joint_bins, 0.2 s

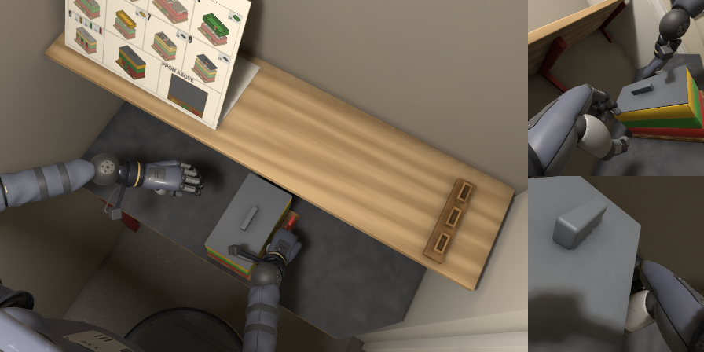R joints 6 2 -26 64 -22 -31 44, 507 -86 793, 10 6 -99, 99 -1 10, 15, tips 14 26 124, 15 67 126, 6 44 68, -10 41 61, -22 40 55. L joints 18 51 -53 91 118 -22 -80, 470 170 954, 22 -34 -91, -49 77 -41, 37, tips 15 -21 124, 21 -73 125, 4 -73 125, -13 -73 122, -28 -75 109. Torso joints 930. Base. Camera 226 -166 2115, 31 16 -94, 51 -86 3

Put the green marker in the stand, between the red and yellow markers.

128 128 128 128 128 128 128 0 128 128 128 128 129 129 128 128 128 128 128 128 128 128 128 128 128 128 128 128 128 128 98 128 128 128 128 128 128 128 128 128 128 128 128 128 128 128 128 128 128 128
